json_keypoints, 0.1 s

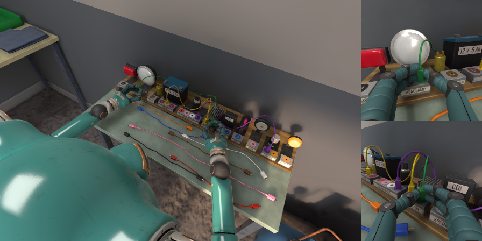R 566 -103 57, 86 50 -7, 51 -85 15, 6, tips 0 -11 144, 12 11 146, -12 13 147. L 570 316 57, 98 -18 -7, -19 -98 -10, 6, tips 0 10 145, 12 -12 146, -12 -14 147. Base. Camera 12 -221 729, 57 29 -77, 50 -86 5
{"right": {"points": [462.9, -163.6, 64.8, 559.9, -92.6, 55.1, 572.9, -114.4, 58.9], "thumb": [0.0, -10.7, 144.3], "index": [11.5, 10.8, 145.5], "middle": [-11.5, 13.3, 147.2]}, "left": {"points": [452.2, 337.6, 66.2, 567.4, 303.1, 55.9, 572.3, 328.5, 58.7], "thumb": [0.0, 10.2, 144.5], "index": [11.5, -11.8, 146.0], "middle": [-11.5, -14.0, 147.0]}, "base": [0.0, 0.0, 0.000]}

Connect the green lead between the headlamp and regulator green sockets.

{"right": {"points": [461.8, -164.3, 66.2, 557.8, -91.8, 54.7, 572.5, -116.5, 58.9], "thumb": [0.0, -15.7, 145.3], "index": [11.5, 14.8, 146.5], "middle": [-11.5, 15.3, 146.2]}, "left": {"points": [450.4, 338.2, 66.3, 565.1, 301.9, 54.7, 570.7, 330.7, 57.7], "thumb": [0.0, 16.2, 145.5], "index": [11.5, -14.8, 147.0], "middle": [-11.5, -15.0, 147.0]}, "base": [-0.2, 0.2, 0.000]}
